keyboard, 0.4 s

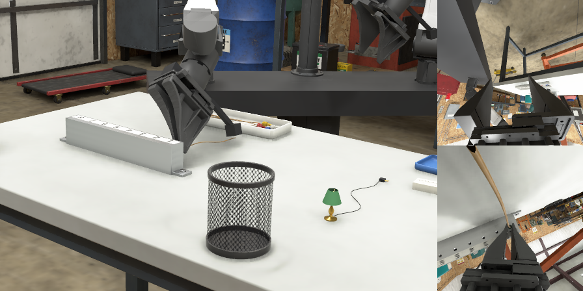R -48 359 1145, -29 50 -81, 71 -46 -54, 8. L 358 279 1645, -61 78 -11, 33 13 -93, 75. Camera 389, 1 30 96, 100 -3 0

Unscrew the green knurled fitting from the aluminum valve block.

R> d1 i7 j10 x5
